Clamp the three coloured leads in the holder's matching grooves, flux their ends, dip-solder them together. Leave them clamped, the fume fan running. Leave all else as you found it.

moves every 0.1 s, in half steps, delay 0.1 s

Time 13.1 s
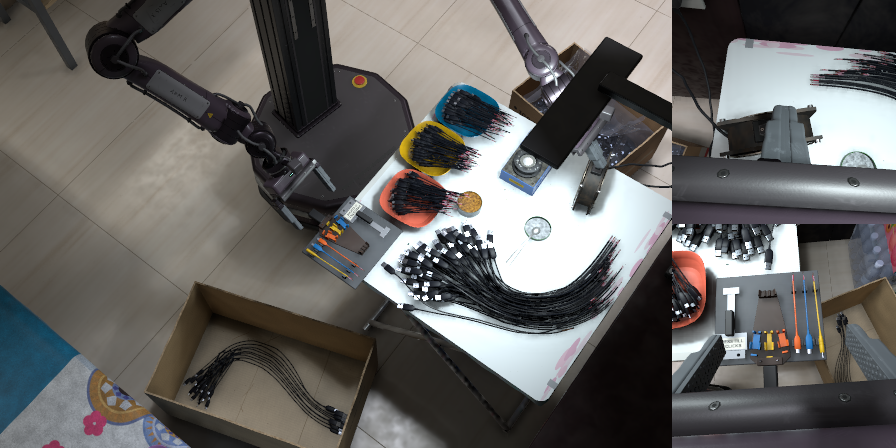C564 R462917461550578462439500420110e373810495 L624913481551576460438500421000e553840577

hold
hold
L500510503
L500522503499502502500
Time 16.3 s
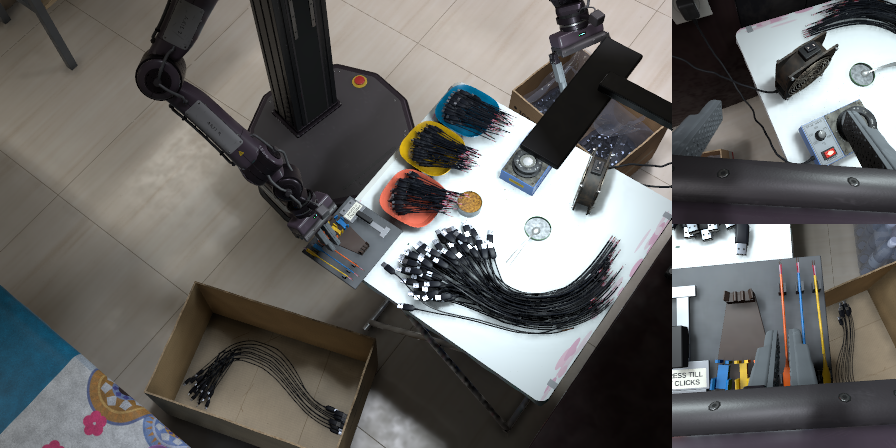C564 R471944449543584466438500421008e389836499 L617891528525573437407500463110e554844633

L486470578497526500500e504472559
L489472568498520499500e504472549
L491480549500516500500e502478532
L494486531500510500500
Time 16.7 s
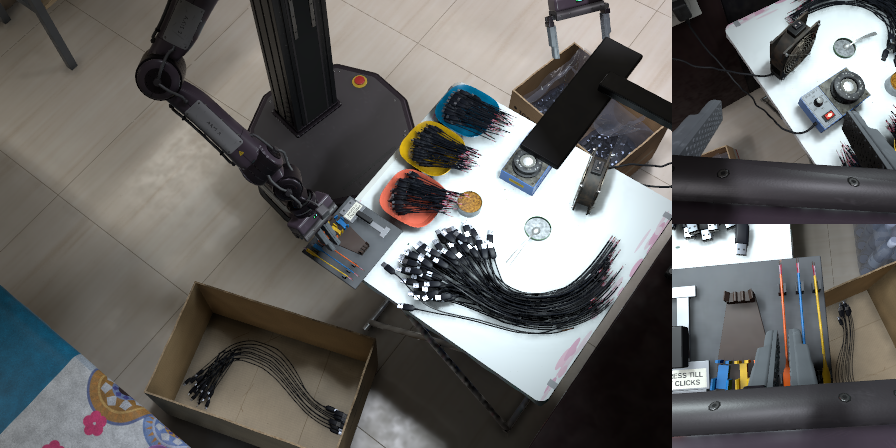C564 R471944449543584466438500421008e389836499 L615885543515572432403500478110e554839644

L498492516
L498498506500502500500
hold
hold
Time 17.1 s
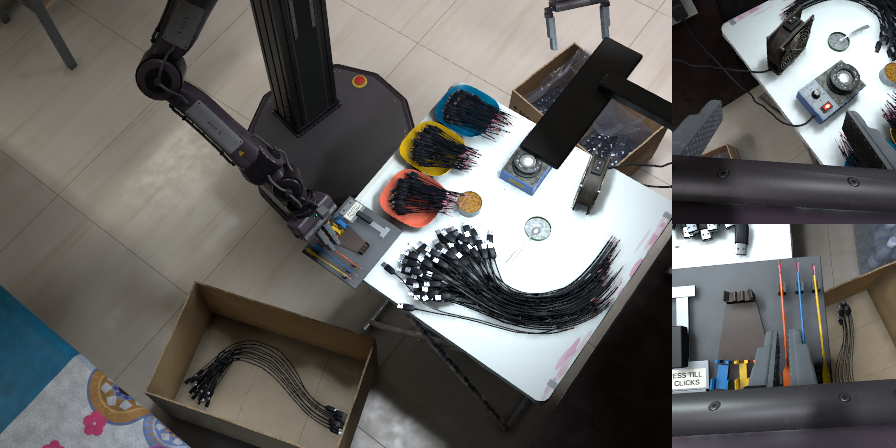C564 R471944449543584466438500421008e389836499 L615885544514572432402500480110e554838646

hold
hold
R497500500 L497500500
hold
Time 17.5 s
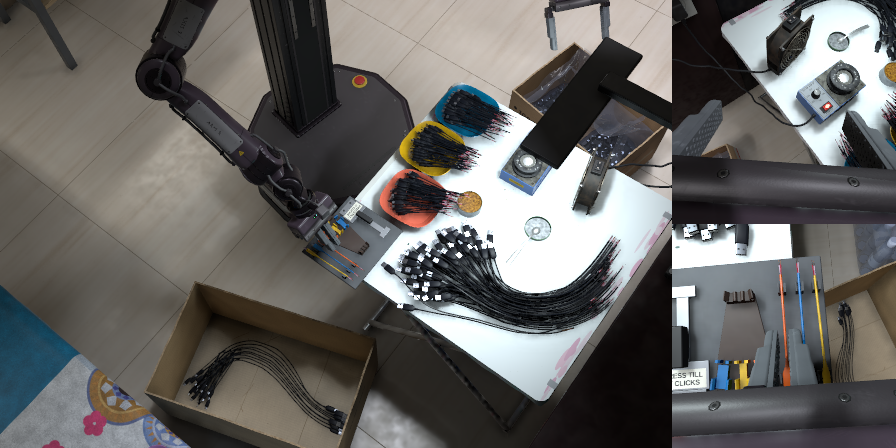C564 R471944449543584466438500421008e389836499 L615885544514572432402500480110e554838646

hold
hold
hold
hold
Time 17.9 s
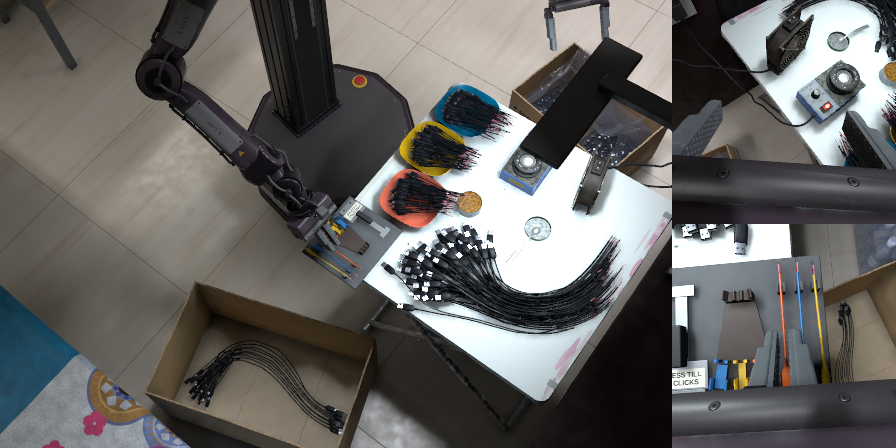C564 R471944449543584466438500421008e389836499 L614885544514572432402500480110e554838646

hold
hold
hold
hold
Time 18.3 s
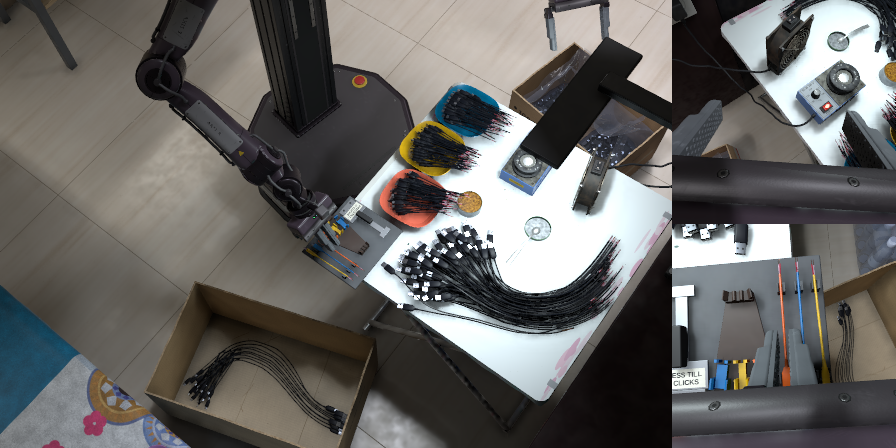C564 R471944449543584466438500421008e389836499 L614885544514572432402500480110e554838646

hold
hold
hold
hold
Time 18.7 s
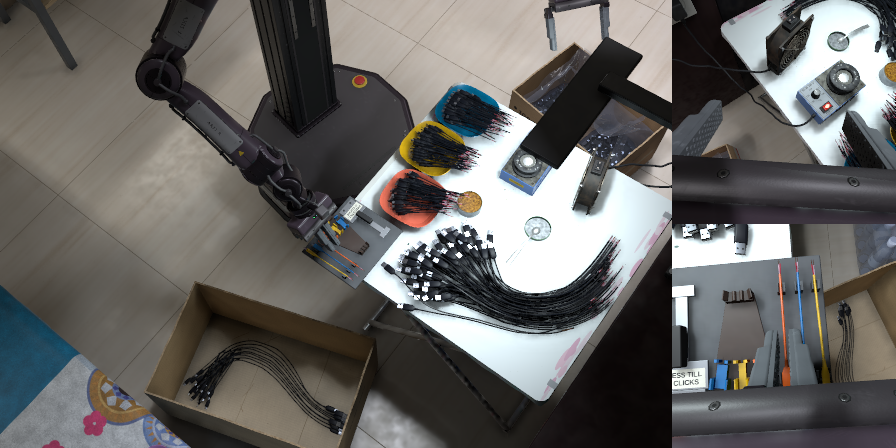C564 R471944449543584466438500421008e389836499 L614885544514572432402500480110e554838646

hold
hold
hold
hold
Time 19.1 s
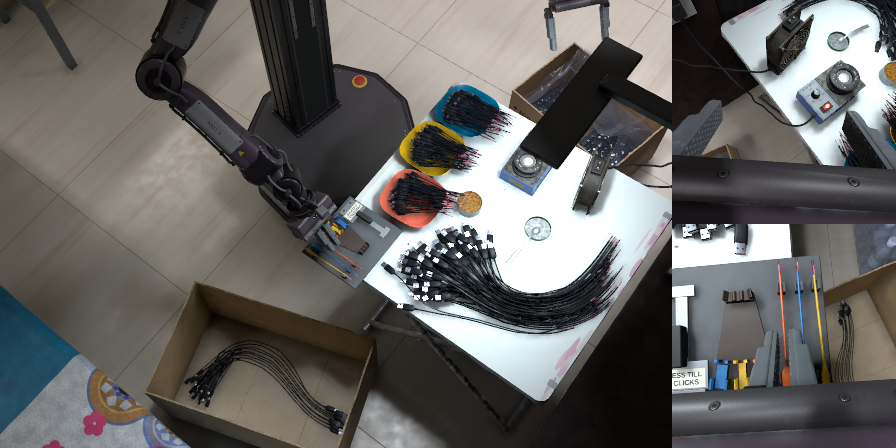C564 R471944449543584466438500421008e389836499 L614885544514572432402500480110e554838646

hold
hold
hold
hold
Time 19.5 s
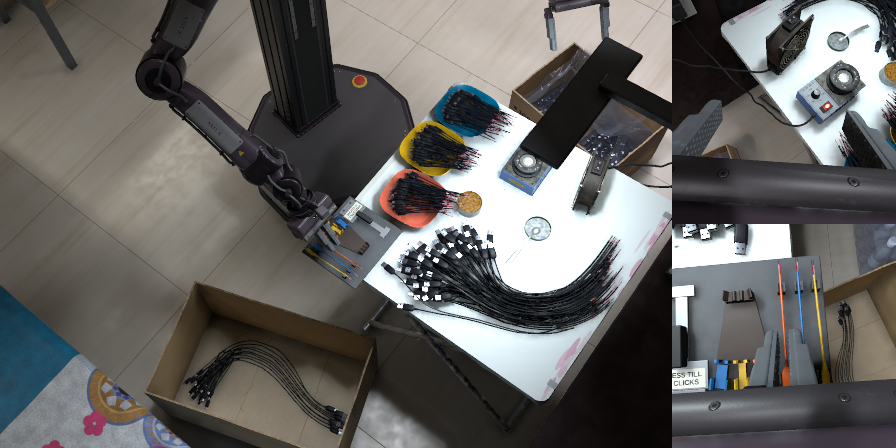C564 R471944449543584466438500421008e389836499 L614885544514572432402500480110e554838646

hold
hold
hold
hold
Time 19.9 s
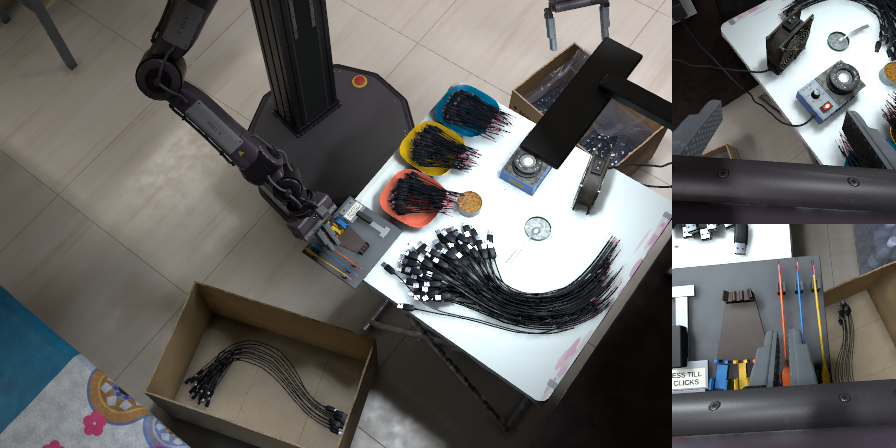C564 R471944449543584466438500421008e389836499 L614885544514572432402500480110e554838646

hold
hold
hold
hold
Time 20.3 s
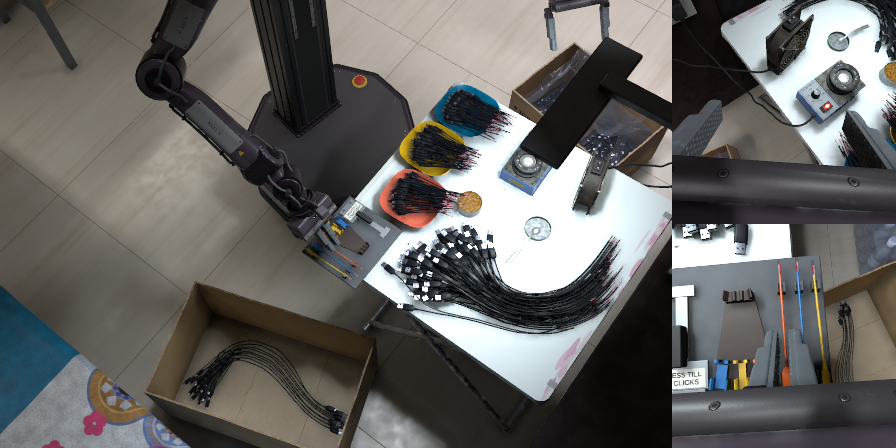C564 R471944449543584466438500421008e389836499 L614885544514572432402500480110e554838646

R500512500500502500500
R500524500
R502524501
R500518500
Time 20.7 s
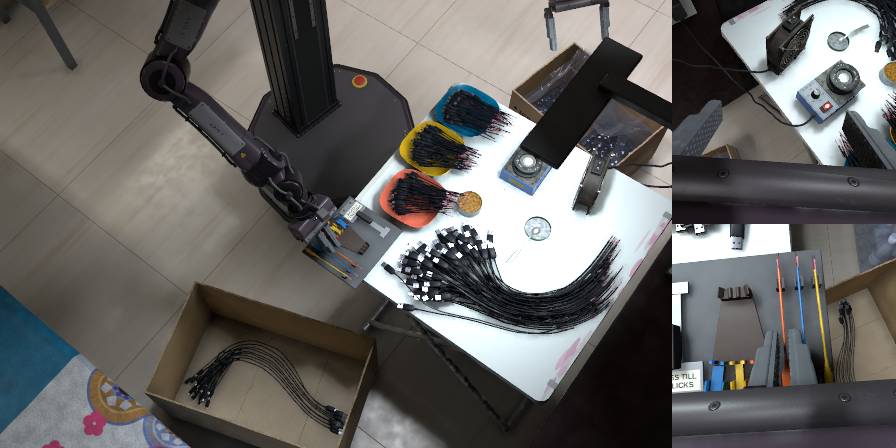C564 R471948449543584466438500422008e392838500 L614885544514572432402500480110e554838646

R499510502
hold
hold
R499498502500500500492
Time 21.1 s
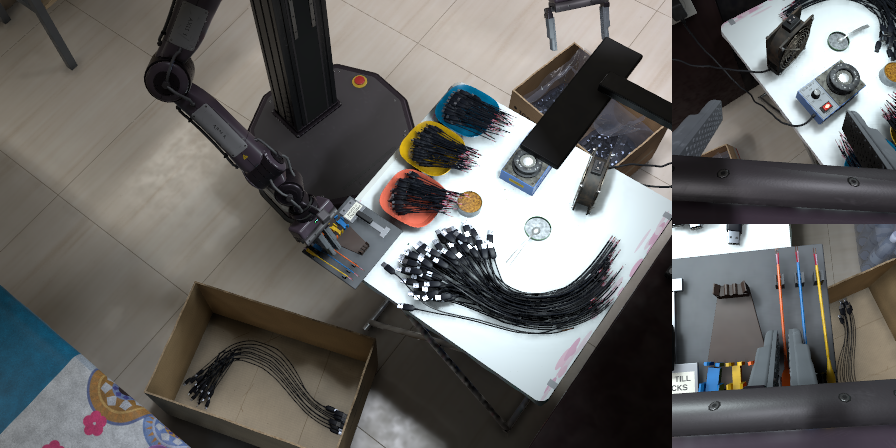C564 R471949449543584466438500422008e393839500 L614885544514572432402500480110e554838646

hold
hold
hold
hold
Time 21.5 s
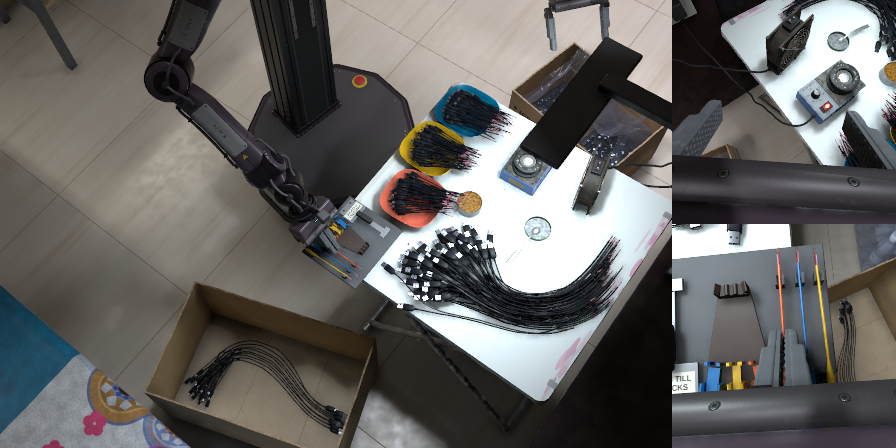C564 R471949449542584466438500422001e393839500 L614885544514572432402500480110e554838646

hold
R499496502
R499486502
R500474500
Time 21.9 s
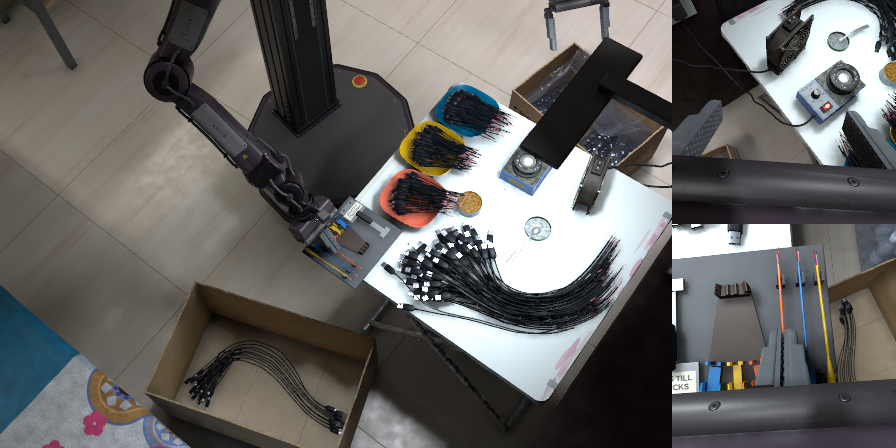C564 R471948449542584466438500422001e392838500 L614885544514572432402500480110e554838646

R508474509501492498500
R516480515501484498500
R521490519500482500500
R519496518500484500500
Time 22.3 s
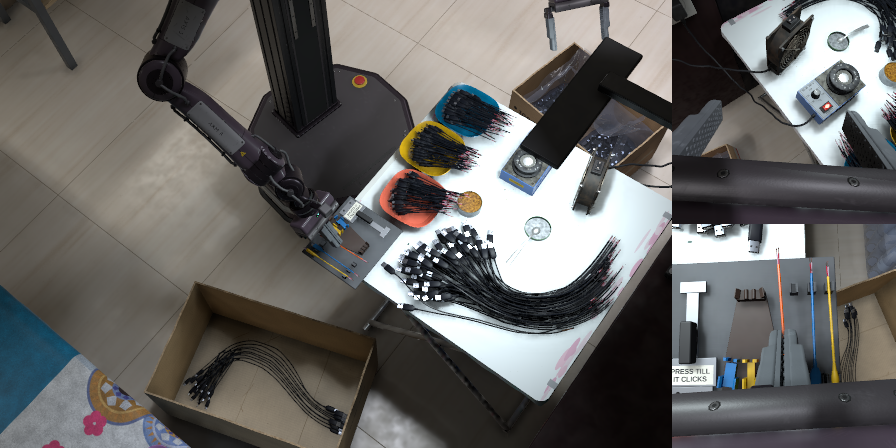C564 R474944452546584470445500416001e390836498 L614885544514572432402500480110e554838646

R514498514500488500500
R510498510500490500500
L499498502
hold
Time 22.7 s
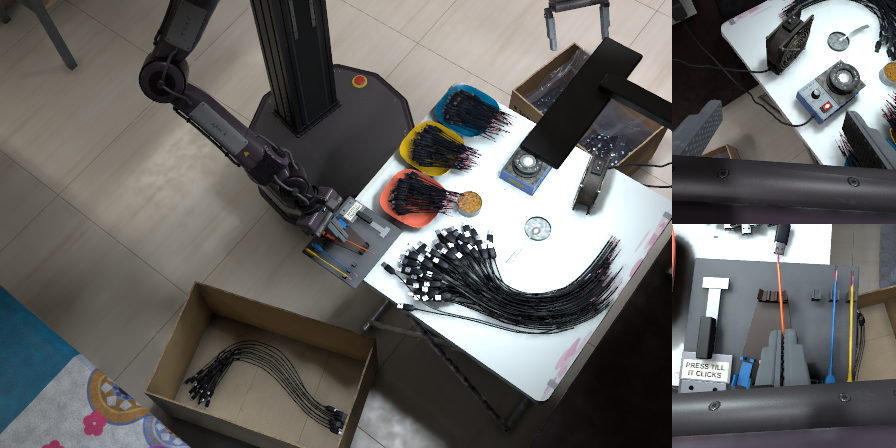C564 R477944454548584474451500413001e391836497 L614885544514572432402500480110e554838646

hold
hold
hold
hold
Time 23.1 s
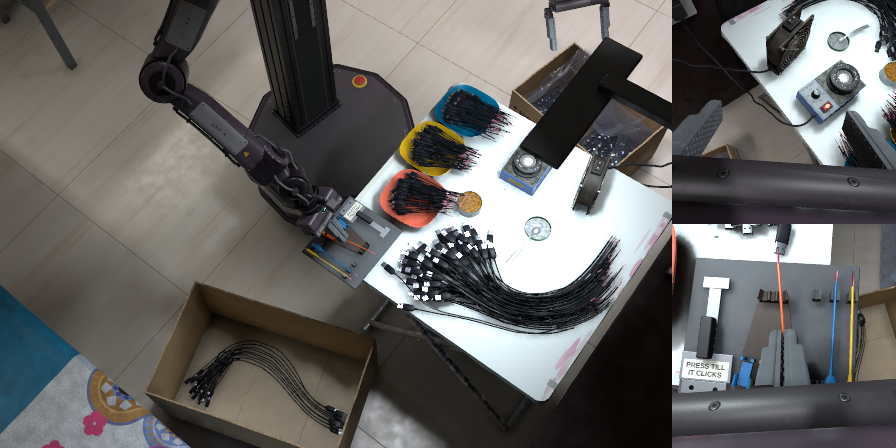C564 R476944454548584474451501413001e391836497 L615885544514572432402500480110e554838646

hold
hold
hold
hold
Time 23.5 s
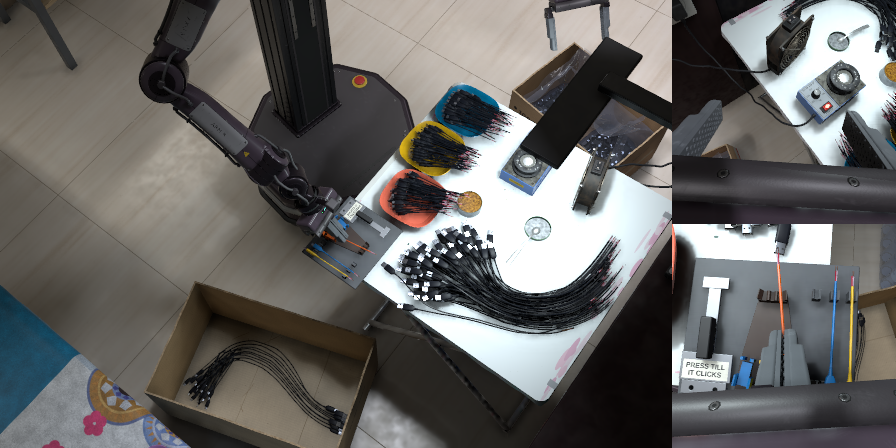C564 R476944454548584474451501413001e391836497 L615885544514572432402500480110e554838646

hold
hold
hold
hold
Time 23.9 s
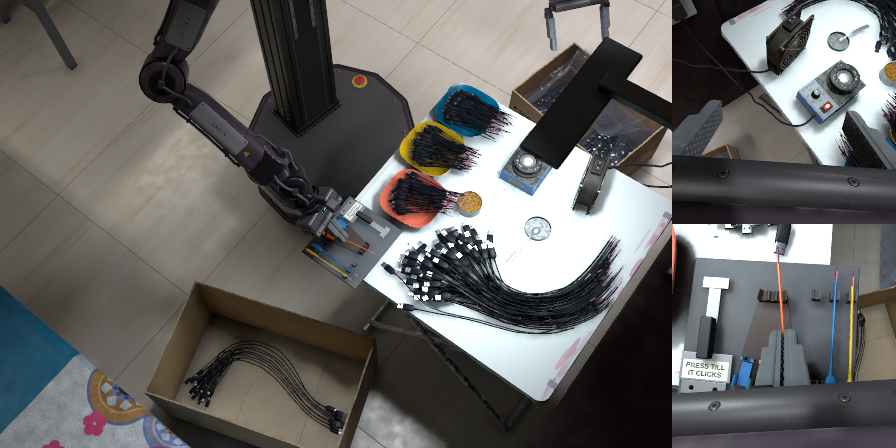C564 R476944454548584474451501413001e391836497 L615885544514572432402500480110e554838646

hold
hold
hold
hold
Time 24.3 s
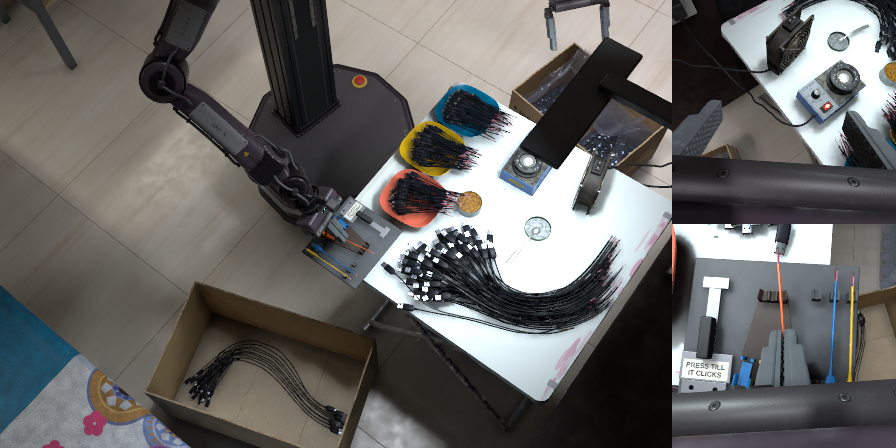C564 R476944454548584474451501413001e391836497 L615885544514572432402500480110e554838646

hold
R499512502498500499500
R500522503
R502520501
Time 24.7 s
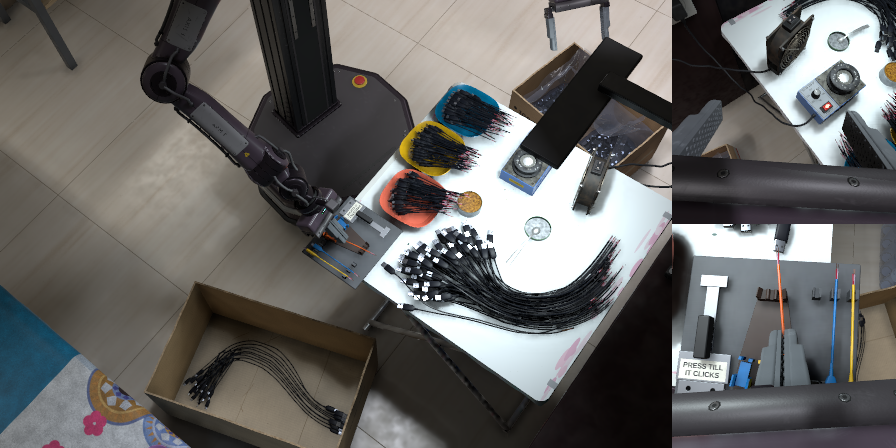C564 R476947454548584473451500413001e393837498 L615885544514572432402500480110e554838646

R500514500500500500510
R499508502499500502508
hold
R499500502
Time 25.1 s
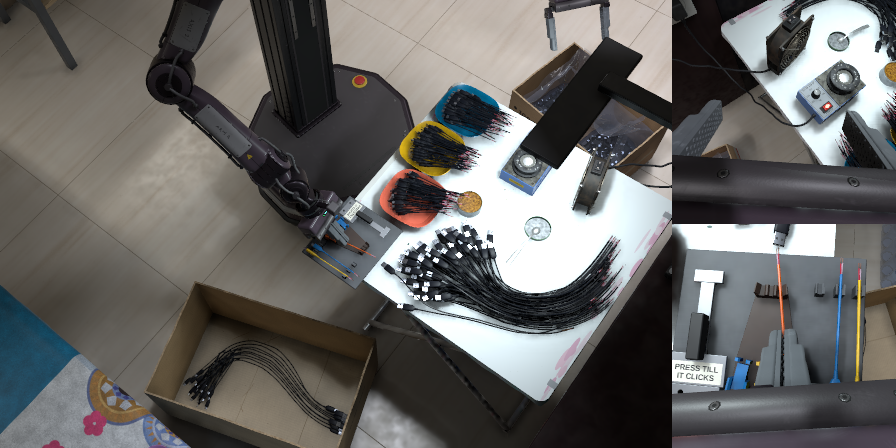C564 R477949454548584473451499413011e394838498 L615885544514572432402500480110e554838646

R497496500
R499484502
R497474498
R486474486501506498500
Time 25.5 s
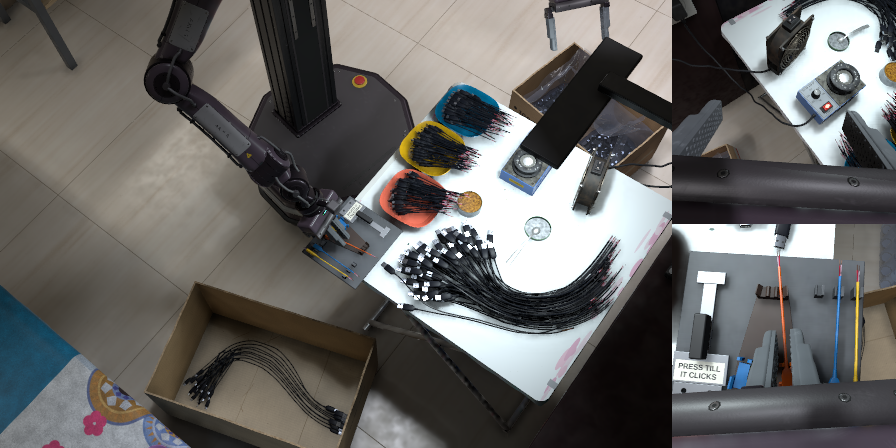C564 R477946454548584473451499413007e392837498 L615885544514572432402500480110e554838646

R471480475501514498500
R466492468500518500500
R468500470500516500500
R476502476500512500500
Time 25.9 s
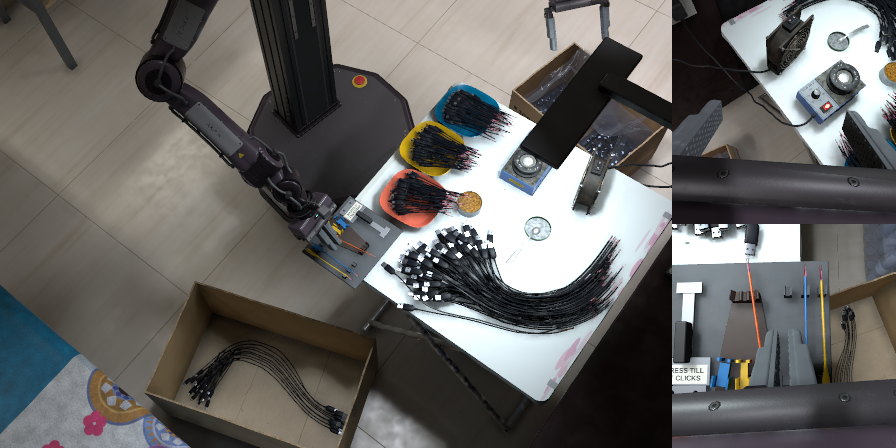C564 R470944448544584468442500419008e390834497 L614885544514572432402500480110e554838646

R482502484500510500500
R491500493
hold
hold
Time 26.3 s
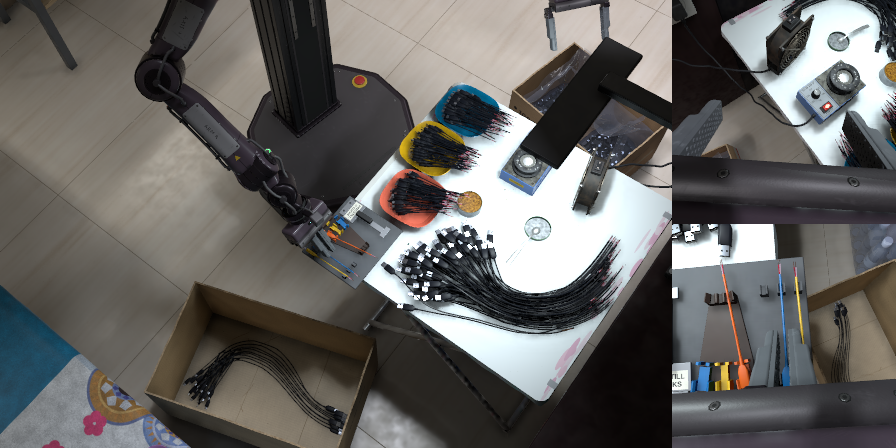C564 R468944445543584467438500421008e389834498 L615885544514572432402500480110e554838646

hold
hold
hold
hold
